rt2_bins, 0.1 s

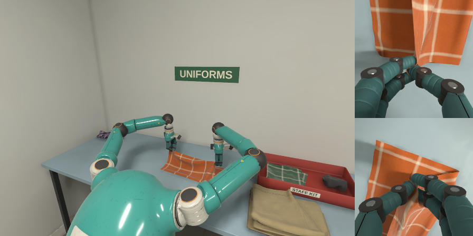R 591 -179 101, 11 0 -99, -93 -36 -11, 0, tips 0 -7 147, 12 5 147, -12 3 148. L 599 152 109, 13 0 -99, -99 4 -13, 0, tips 0 -1 144, 12 -5 147, -12 -3 147. Base. Camera -417 -470 735, 83 46 -32, 48 -88 -3

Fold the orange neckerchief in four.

0 136 128 123 130 131 130 255 128 128 128 128 128 128 128 128 128 137 127 121 127 131 127 255 128 128 128 128 128 128 128 128 128 128 128 128
